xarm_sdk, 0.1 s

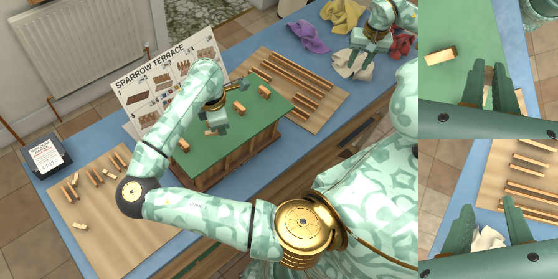R 417 -323 264, 1 1 -100, 65 76 1, 34. L 398 193 278, -7 -20 -98, -95 32 0, 11. Base. Camera -41 471 1005, 48 -26 -83, -48 -88 0
right.set_servo_cartesian([416.7, -322.5, 263.7, 179.3, 0.1, 139.5])
right.set_gripper_position(262)
left.set_servo_cartesian([398.1, 193.1, 277.6, -180.0, -12.0, -109.0])
left.set_gripper_position(84)
base.move(0.0, 0.0, 0.0)

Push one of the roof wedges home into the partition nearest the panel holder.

right.set_servo_cartesian([416.7, -322.4, 263.8, 179.3, 0.1, 139.5])
left.set_servo_cartesian([419.4, 141.9, 282.2, -179.6, -12.6, -104.0])
left.set_gripper_position(0)
base.move(0.0, -0.1, 0.0)
